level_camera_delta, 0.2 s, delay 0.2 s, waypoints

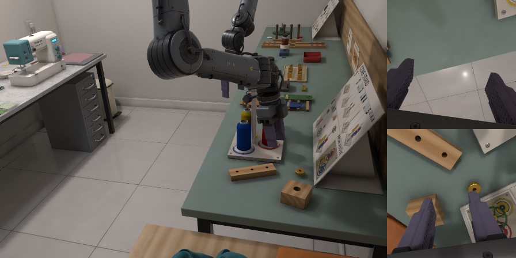R 220 557 950, 17 97 -14, 62 0 79, 44. L 128 550 1357, 0 100 0, -68 0 -74, 94. Base. Camera 688, -3 47 88, 100 7 0

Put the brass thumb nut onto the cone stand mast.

R563569497498472495500 L500500500500500499500 B500500500
